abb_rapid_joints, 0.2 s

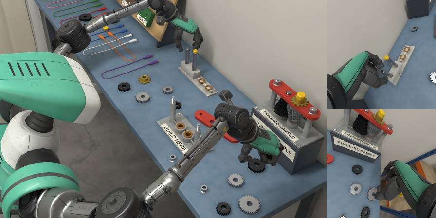R joints -19 134 66 78 95 -74 37, 707 -282 134, -1 0 -100, 99 -13 -1, 24, tips 17 20 107, 16 74 107, 6 44 74, -10 40 66, -21 39 60. L joints 133 53 -78 71 92 -74 -1, 727 311 103, 6 -2 -100, -93 35 -6, 34, tips 15 -22 124, 21 -71 126, 4 -72 125, -12 -71 122, -28 -72 109. Torso joints 26. Base. Camera 230 -916 1001, 23 70 -67, 95 -31 1
T_ROB_R: MoveAbsJ [-19.3,134.0,65.8,77.8,94.9,-74.0,36.6], vmax, fine, tool0;
T_ROB_R: g_MoveTo 23.6;
T_ROB_R: Set_thumb [16.6,19.9,106.8];
T_ROB_R: Set_index [16.5,73.5,107.3];
T_ROB_R: Set_middle [6.2,43.6,73.8];
T_ROB_R: Set_ring [-9.8,40.3,65.9];
T_ROB_R: Set_little [-21.1,39.2,59.6];
T_ROB_L: MoveAbsJ [132.6,53.0,-78.3,71.3,91.9,-74.4,-1.0], vmax, fine, tool0;
T_ROB_L: g_MoveTo 33.9;
T_ROB_L: Set_thumb [15.3,-22.4,124.1];
T_ROB_L: Set_index [21.0,-70.7,125.5];
T_ROB_L: Set_middle [4.1,-71.8,125.2];
T_ROB_L: Set_ring [-12.0,-70.8,121.8];
T_ROB_L: Set_little [-27.7,-72.5,109.0];
Set_torso [26.0];
Set_base [0.0,0.0,0.0];

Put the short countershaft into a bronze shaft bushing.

T_ROB_R: MoveAbsJ [-20.1,133.9,65.4,78.1,94.7,-73.4,36.9], vmax, fine, tool0;
T_ROB_R: g_MoveTo 24.0;
T_ROB_R: Set_thumb [16.5,20.2,106.8];
T_ROB_R: Set_index [16.3,73.6,107.2];
T_ROB_R: Set_middle [6.2,43.6,73.9];
T_ROB_R: Set_ring [-9.9,40.5,65.9];
T_ROB_R: Set_little [-21.5,38.7,59.1];
T_ROB_L: MoveAbsJ [130.2,54.4,-78.8,73.3,91.7,-72.0,-0.6], vmax, fine, tool0;
T_ROB_L: g_MoveTo 30.9;
T_ROB_L: Set_thumb [14.3,-22.4,124.1];
T_ROB_L: Set_index [21.0,-69.7,125.5];
T_ROB_L: Set_middle [3.1,-71.8,125.2];
T_ROB_L: Set_ring [-12.1,-70.2,121.8];
T_ROB_L: Set_little [-27.7,-71.7,108.9];
Set_torso [29.9];
